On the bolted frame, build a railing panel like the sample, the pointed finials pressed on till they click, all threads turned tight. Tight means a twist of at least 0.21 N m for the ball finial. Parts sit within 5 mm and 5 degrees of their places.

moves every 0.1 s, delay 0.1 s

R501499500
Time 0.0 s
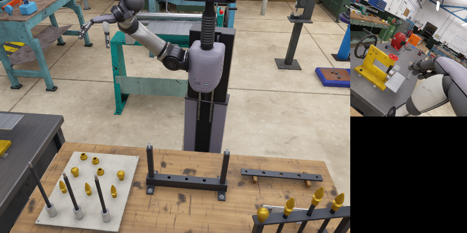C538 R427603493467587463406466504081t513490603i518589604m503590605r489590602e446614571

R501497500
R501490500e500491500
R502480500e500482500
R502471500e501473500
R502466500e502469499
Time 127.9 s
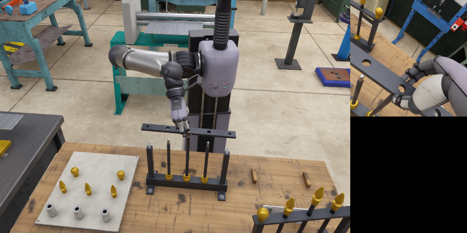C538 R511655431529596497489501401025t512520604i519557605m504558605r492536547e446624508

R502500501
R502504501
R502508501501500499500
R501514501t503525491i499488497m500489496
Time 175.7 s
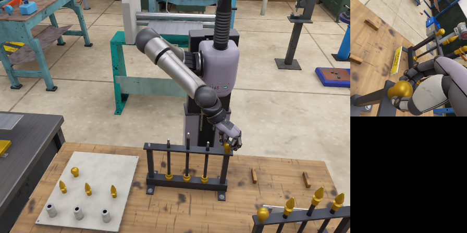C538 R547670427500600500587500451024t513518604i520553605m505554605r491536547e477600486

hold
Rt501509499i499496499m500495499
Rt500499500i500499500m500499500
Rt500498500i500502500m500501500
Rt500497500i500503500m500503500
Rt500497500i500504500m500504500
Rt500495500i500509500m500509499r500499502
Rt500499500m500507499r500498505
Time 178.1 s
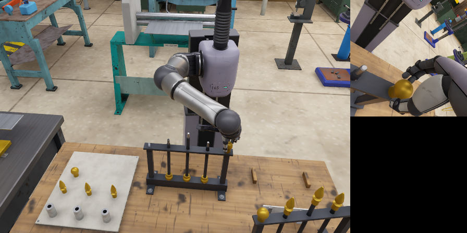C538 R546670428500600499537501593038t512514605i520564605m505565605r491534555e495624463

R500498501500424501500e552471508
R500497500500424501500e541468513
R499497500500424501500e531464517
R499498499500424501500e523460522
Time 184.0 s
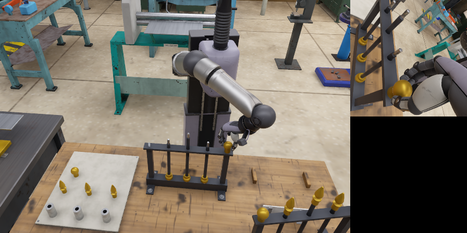C538 R546670427500600500435500576025t513518605i520555605m505557605r491536547e518612467

hold
hold
hold
R500499502
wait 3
Rt501506499i499497499m500497499
Rt500502500i500499500m500499500
Rt500499500i500501500m500501500
Rt500498500i500502500m500503500
R500499501t500497500i500504500m500504500
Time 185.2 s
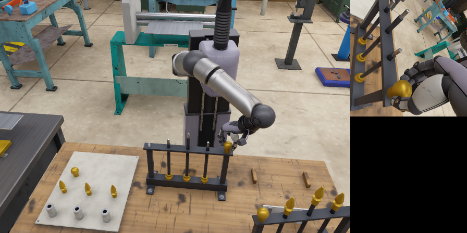C538 R545670428500600500435500576027t513517605i520556605m505557605r491536547e518612467

Rt500496500i500505500m500505500
Ri500506500m500505500r500499504
Rt500499500i500505500
Rt500501500r500499504
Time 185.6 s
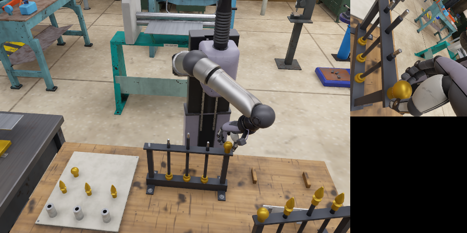C538 R545670427500600500435500576037t513513605i520562605m505563605r491535549e518612467

Rr500499504
R501499501500498500500r500499504
R501499501500487500500
R501499501500474500500r500500502
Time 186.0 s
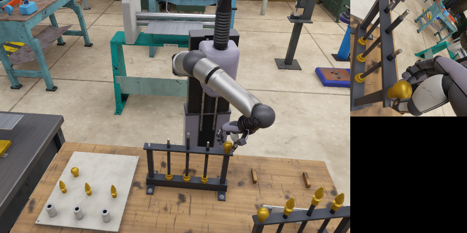C538 R545670427500600500435500576037t513514605i520564605m505564605r491534553e518612467

R501499500500457500500
R501499500500444500500
R501499500499436500500
R501499500500432500500
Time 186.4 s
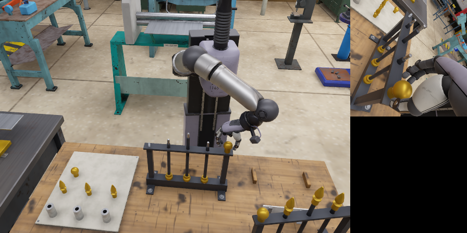C538 R545670427500600500408500539037t513514605i520564605m505564605r491534555e517608469

R501499500500431500500
R502499500500430500500e468477517
R502499500500430500500
R502499501500432500500
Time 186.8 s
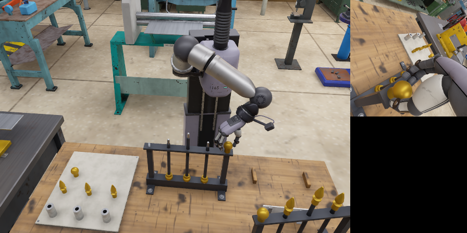C538 R546670427500600500406501467037t513514605i520564605m505564605r491534555e510601473

R502499502500439501500
R502499502499449501500
R502499502499466500500
R502499501500481500500
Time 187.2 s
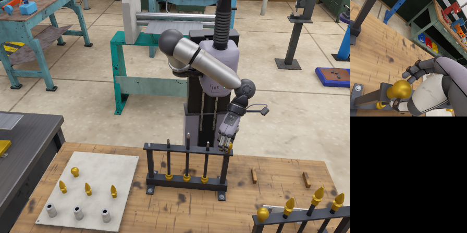C538 R546670427500600500440500420037t513514605i520564605m505564605r491534555e497598478

hold
hold
hold
hold
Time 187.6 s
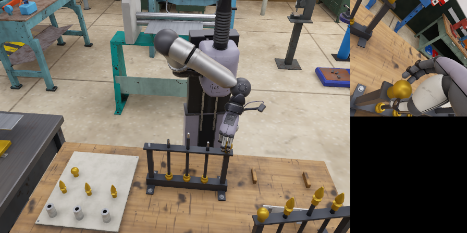C538 R546670427500600500454500411037t513514605i520564605m505564605r491534555e493598479

Rt500505500i500496500m500496500
Rt500506500i500495500m500495500
hold
Rt500502500i500495500m500495500
Rt500500499i500495500m500495500
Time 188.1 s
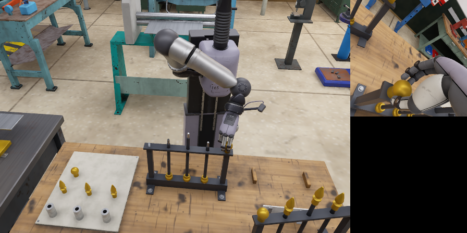C538 R546670427500600500454500411029t513518605i520559605m505559605r491534555e493598479

Ri500495500m500495500
Rt500510498i499496499m500497499
Rt503531490i498488496m500488495r500500498
Rt506546476i497480491m499481489
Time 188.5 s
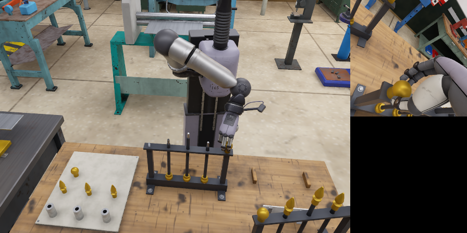C538 R546670427500600500454500411025t513518604i520556605m505556605r491534555e493598479

Rt507549470i497476489m499478487r500500497
R500500500500502500500i496475489m500476487
R499499500500509500500i497475489r500500498
R499500501500518500500t507545473i498476490m500477488r500500498
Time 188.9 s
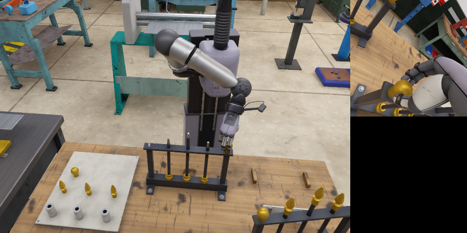C538 R546670427500600500453500412022t513522604i520555605m504556605r491534552e493598479

R499500500500529500500t507545472r500500498
R499500500500537500500t508547470i495476489m500475486r500500498
R499500500500538500500i491482491r500501498
R498499501500533501500t512547470i491483492m497473485r500501498
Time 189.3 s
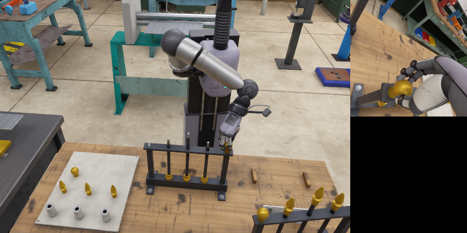C538 R547670427501600500430501428019t506523604i523550604m506558605r491534550e499598477

R496500504500523501500
R494499507t523546470m500472484r500501498
hold
Rt524546469
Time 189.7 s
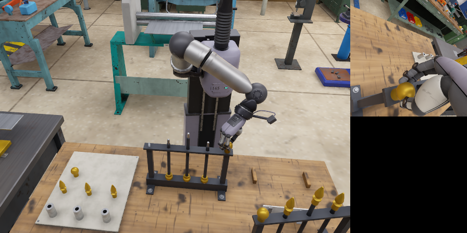C538 R547670426500600499416500446017t499523602i520548603m506558605r491535548e505598476

hold
R495499505501502500500t525546469m498471483
hold
Rt525546468i496483491
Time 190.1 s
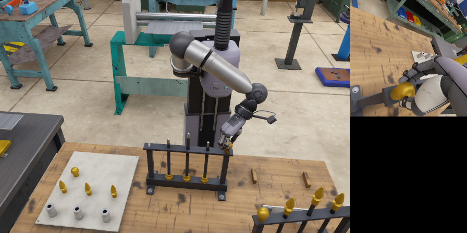C538 R547670426500600499415499447018t501523603i521549604m506558605r491536547e506598476

Rt520539480i497486494m499477489
Rt507515497i498495498m500491497
Rt497500499i499500500m501501500
Rt496498499i499501500m505503500
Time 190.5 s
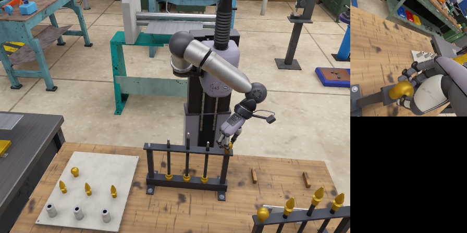C538 R547670426500600499415500447019t505522603i523550604m501557605r491536547e506598476

Rt497498499i499502500m502504500
Rt499497499i499503500m501504500
Rt505489500i499512500m500511500r500499504
Rt508490501i499515500m500508500
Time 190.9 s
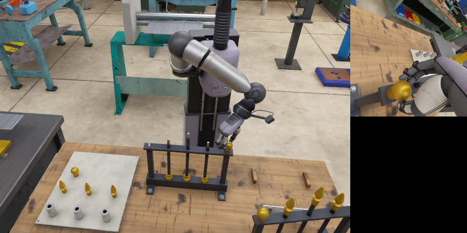C538 R546670427500600500414500448028t502518603i522555605m505562606r491536547e505598476

Rt509494501i497513500m500503499r500500505
Rt506499501i498505500r500499505
Rt504501501i499500501m500498500
Rt502501501r500499503
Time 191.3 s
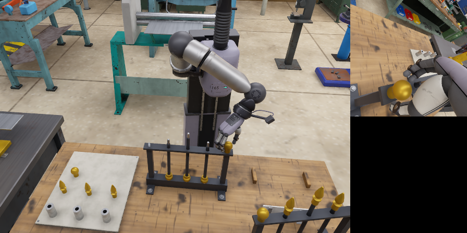C538 R546670427500600500414500449045t510510604i520568605m505568605r491535552e505598475

hold
Rt501501500i500499500
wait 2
Rt500504500i500498500m500498500
Rt501517497i499491499m500491498r500500498
Rt500506499i500496499m500497499r501500500
Rt501520495i499489498m500489497r500500498
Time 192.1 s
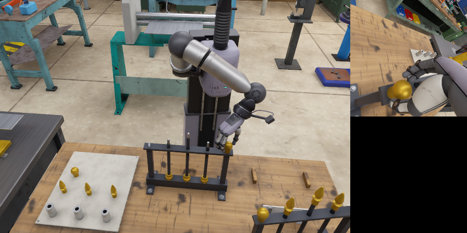C538 R546670427500600500414500448036t513516604i520564606m505565605r491534555e506598475

R500499500500496500500t500495501i500503500m500503501r500500501
R500500500500488500500t500494501
R499499500500477500500t500492501i501506501m500506502
R500500500500467500500m500503501
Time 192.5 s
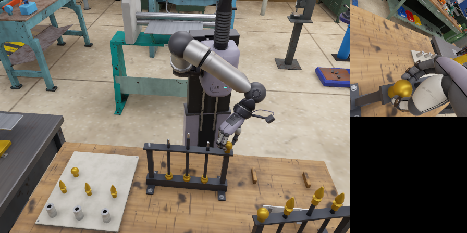C538 R546670427500600500416500445032t513517604i519562605m505562605r492534555e505598476

R501499501500462500500t500499500i500501500m500501500
R502499501500464500500t500501500
R502499501500472500500
R502499500500483500500
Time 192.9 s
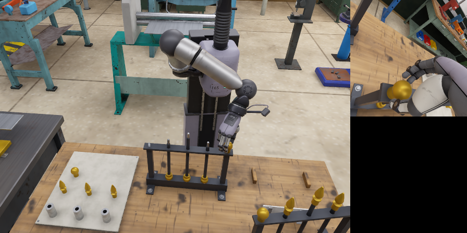C538 R546670427500600500437500422039t512513604i520564605m505565606r492534555e497598478

hold
hold
hold
hold
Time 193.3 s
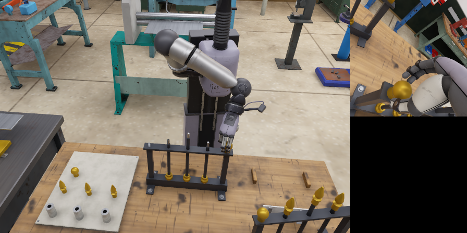C538 R546670427500600500454500411038t512514604i520564605m505565605r492534555e493598478

Rt500504500i500496500m500496500
Rt500505500m500495500
Rt500505500i500496500m500495500
Rt500505500i500496500m500495500
Rt500499500i500496500m500495500
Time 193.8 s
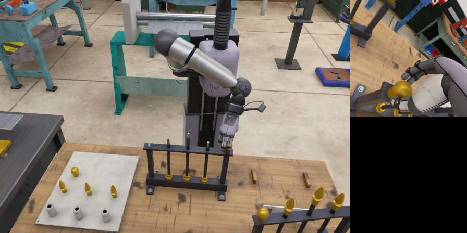C538 R546670427500600500454500411031t513517605i520561605m505561605r492534555e493598478

R500500501i500496500m500495500
Ri500496500m500500499
Ri500496501m500501500
Ri500498500
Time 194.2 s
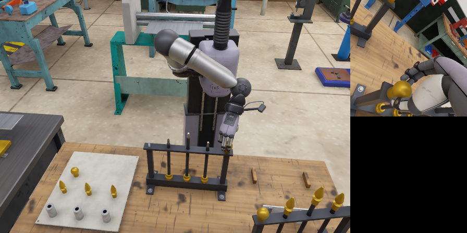C538 R546670426500600500454500411028t513516605i520557605m505557606r492534555e493598478

Rt500506499i500499499m500496499
R501499501500502500500r500500498
R501499501500512500500
R500499501500525500500t500505499i500498499r500500497
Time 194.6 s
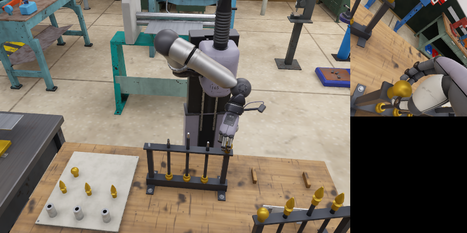C538 R546670427500600500453500412026t513518604i520556605m506557605r492534554e493598478

R500499501500540500500t501506499i499497499
R500500501499553500500m500496499r500500498
R500499501499561500500i499497500r500500498
R500500501500565501500
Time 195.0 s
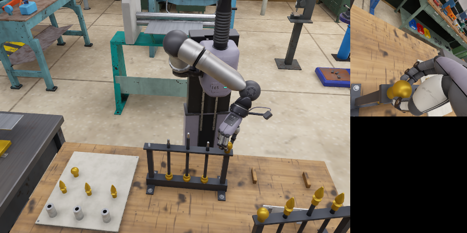C538 R546670427501600500421501439026t511518604i520555605m506556605r492534552e501598476

R500500502500566501500t504507499r500501498
R500500502500565501500t506508499
R501499501500558500500t508509499i500497499m499496499r500501498
R501500501500548500500
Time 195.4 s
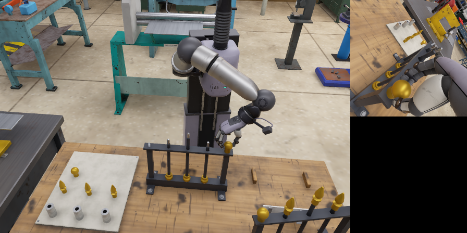C538 R545670427500600500400500505026t510518604i520556605m506556605r492535550e513603472

R500499501500532500500t506508499m499497499
Rt504506499
Rt503507499i499498500m500495499
hold
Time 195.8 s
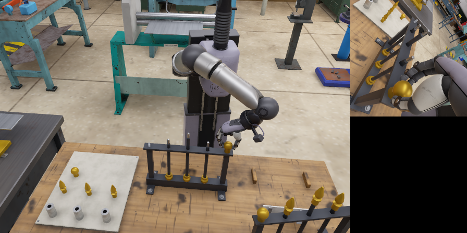C538 R545670427500600500408500539025t513518604i520555605m505557605r492535549e517607469

Rt502509498i499497499m500495498
Rr500501499
Rt502507499i499498499m500496498
Rt501502500i500499500m500499500r500500499
Rt500499500i500501500m500501500r500499501
Rt500498500i500502500m500502500
Rt500497500i500504500m500504500
Rt501496500i500505500m500505500
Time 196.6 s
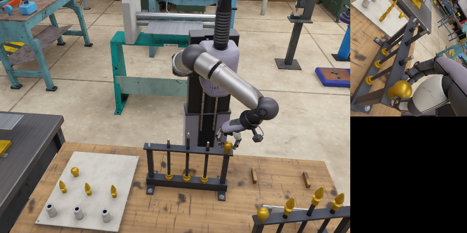C538 R545670427500600500408500539029t513516604i520557605m505558605r492535549e517607469

Rt500496500i500507500m500506500r500499503
Rt500499500r500499505
Rt500501500
Rr500500504
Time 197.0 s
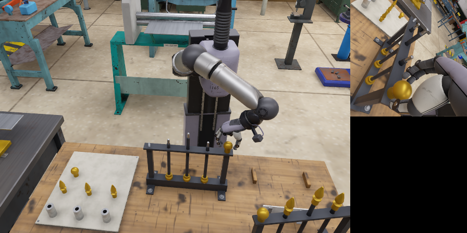C538 R545670427500600500408500539039t513513604i520563605m505564605r492534552e517607469

R501500501500498500500
R501500501500489500500
R501499500500476500500r500500501
R501499500500460500500
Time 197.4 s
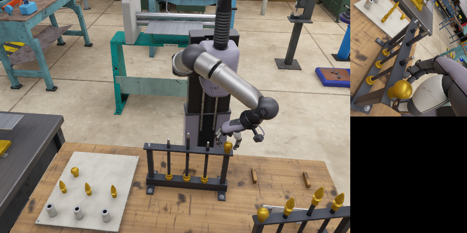C538 R545670427500600500407500537038t513514604i520564605m505564605r492534555e517607469

R501499500500447500500
R501499500500439500500
R501499500499435500500
R502499501499434500500e463482516
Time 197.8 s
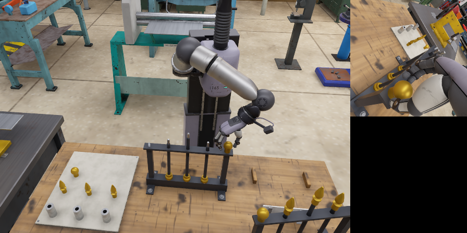C538 R546670427500600500402500481038t513514604i520564605m505565605r492534555e512602472

R502499501500435500500
R503498502500441501500
R502499502500451501500
R502499501499467500500
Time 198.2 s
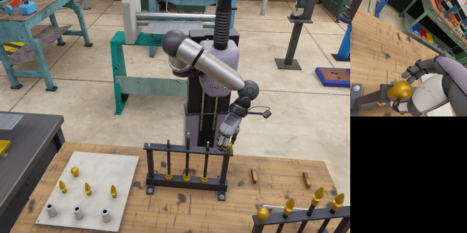C538 R546670427500600500436500423038t513514604i520564605m505565605r492534555e500598477

hold
hold
hold
R501499501
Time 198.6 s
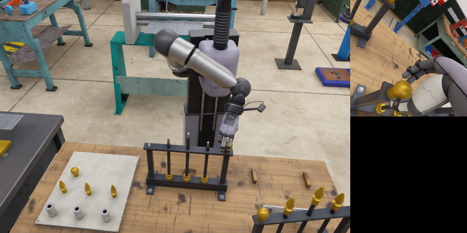C538 R546670427500600499454500411038t513514604i520564605m505565605r492534555e493598479

hold
Rt500504500i500497500m500495500
Rt500505500i500496500
Ri500496500m500495500
Rt499504500i500496500m500494500
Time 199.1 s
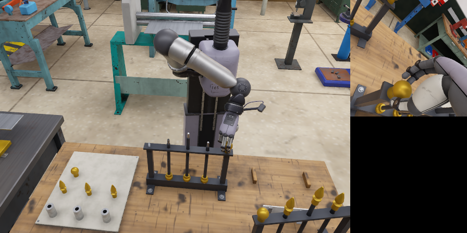C538 R546670427500600500454500411033t513516604i520562605m505561605r492534555e493598479

Rt499499500i500496500m500495500
Rm500494500
Rt500499500i500496501m500500499
Ri500496500
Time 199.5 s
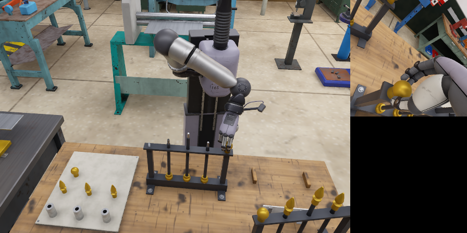C538 R546670427500600499454500411028t513517605i520557605m505557606r492534555e493598479

Ri500495500
Rt500502500i500498500m500499500
Rt501518496i499492497m500492497r500500499
Rt502527491i498487495m499487495r500500497
R501500501500501500500t503528491i498486495m499487495
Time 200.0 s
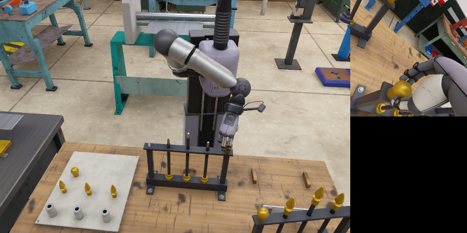C538 R546670426500600500454500411026t513518605i520555606m505557605r492534555e493598479

R501499501500508500500t503531488i497484494m499485494
R500499501500518501500t504535485i497481493m500483493r500500498
R500499501500529501500m500483492r500500498
R499499501500537500500r500500498
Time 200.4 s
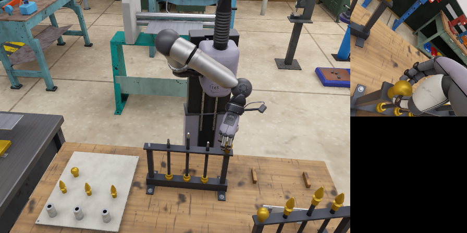C538 R546670427500600500451500413022t512520604i520554605m504556605r492534553e495598478

R499499501500537500500i496483493r500500498
R499499501500533500500
R500499501500522500500t507535484r500500498
hold
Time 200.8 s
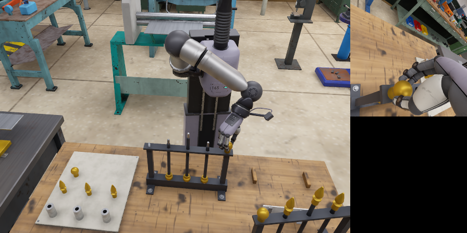C538 R546670427500600500423500436022t511520604i522553605m505556605r492534550e503598476

R500499502500505500500
Rr500501499
R500499501
hold
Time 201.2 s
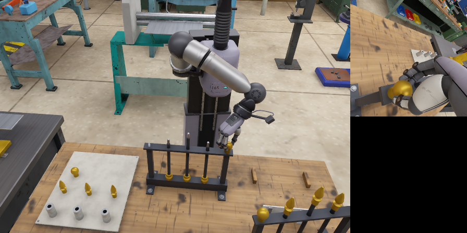C538 R546670427500600500414500448022t512520604i521553605m505556605r492534549e505599475

R500499501500502500500
R500499501500511500500i496482492r500501499
R500499501500522500500
R500499501500531501500
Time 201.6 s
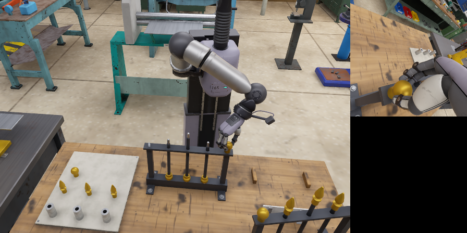C538 R546670427500600500413501451022t512520604i521553605m505556605r492535548e506599475

R500499502500533501500
R500499502500525501500
hold
Rt510539480i496480491m499480490
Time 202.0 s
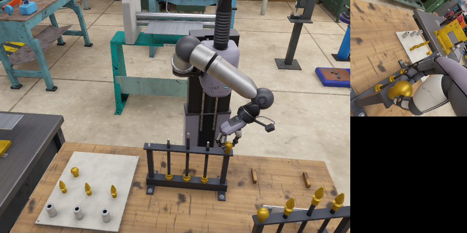C538 R546670426500600500402500482022t510520604i521553605m505556605r492536547e511601473

Rt511543476i496478490m499477488
Rt512546472i495476488m498475486
R500499502500501500500
R499499504500502500500t514546472
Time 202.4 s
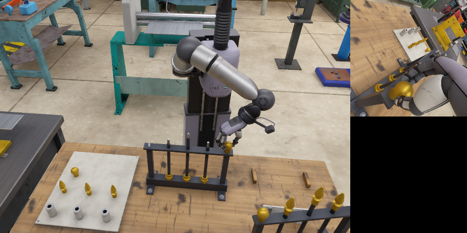C538 R546670426500600500401500485021t508521604i519553605m504556605r492536547e512602473

R499499503500507500500
R499499503500514500500
R499499503500519500500
R499499503500521500500
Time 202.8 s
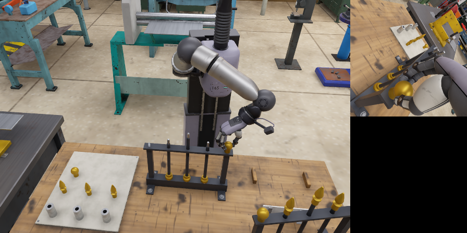C538 R546670426500600500400500493021t508521604i521552605m506556605r492536547e513602472

R499499504500516500500t515546471
hold
hold
Rt519546470
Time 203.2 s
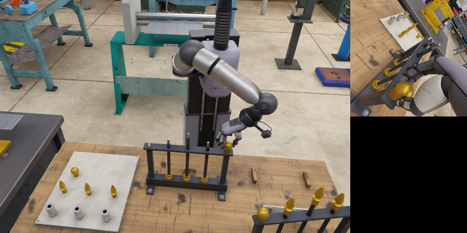C538 R546670426500600500400500508020t505521603i521551604m506556605r492536547e514604471

hold
hold
R500499505500509500500
R500499505500516500500t520546469m498474485
R500499505500516500500
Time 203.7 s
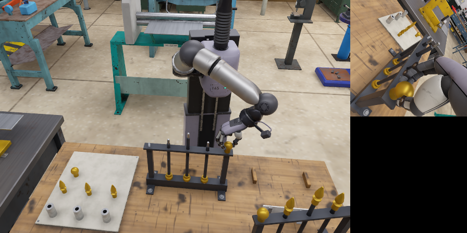C538 R546670426500600500401500512020t505521603i521551604m506557605r492536547e515604471

hold
R500499506
hold
hold
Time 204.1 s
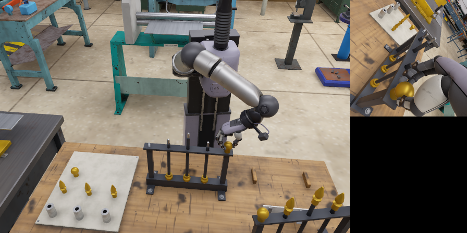C538 R546670426500600500402500522020t505521603i521550604m505557605r492536547e516605470

R500499506501510500500
R500499506501516500500
R500499506501516500500
R500499507500512500500
Ri495479489m499472484
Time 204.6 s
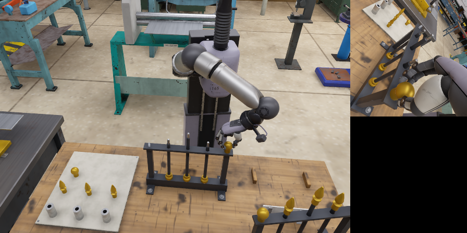C538 R545670426500600500405500532019t503522603i521549604m505557605r492536547e517606470

hold
hold
R501499507501502500500
hold
hold
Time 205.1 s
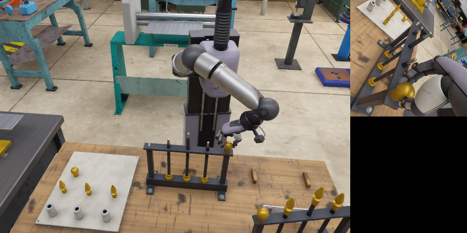C538 R545670426500600499407500535018t502521603i521548604m505557605r492536547e517607469

Rt519538481i496484492m499478489
Rt508514497i498495498m499492497
Rt501499500i501500500m501500500
Rt501499500i503500500m503503501
Rt500498499i501502499m501505500
